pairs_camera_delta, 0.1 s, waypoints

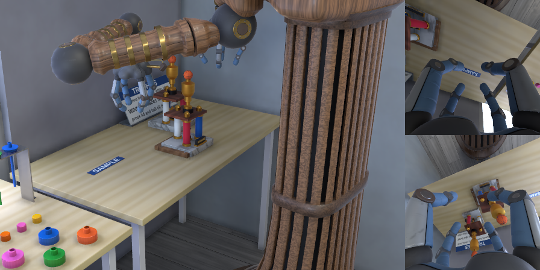R 71 -297 2102, -3 93 38, -99 -8 10, 100, tips 0 -60 179, 59 0 179, 0 59 179, -59 0 179. L -240 -109 1873, 0 90 43, 57 36 -74, 63, tips 0 41 178, 41 0 179, 0 -42 179, -41 0 179. Base. Camera 874, 2 -93 -37

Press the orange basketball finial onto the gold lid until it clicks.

R: position x=+62 y=+10 z=+10 rotation rx=-0.2 ry=+0.4 rz=-0.9 grip=+1 thumb thumb_x=+0 thumb_y=+0 thumb_z=+0 index index_x=+0 index_y=+0 index_z=+0 middle middle_x=+0 middle_y=+0 middle_z=+0 ring ring_x=-1 ring_y=+0 ring_z=+0 | L: position x=-1 y=+1 z=+0 grip=-1 thumb thumb_x=+0 thumb_y=+0 thumb_z=+0 index index_x=+0 index_y=+0 index_z=+0 middle middle_x=+0 middle_y=+1 middle_z=-1 ring ring_x=+0 ring_y=+0 ring_z=+0 | base forward=-1 left=-1 turn_left=+0.0
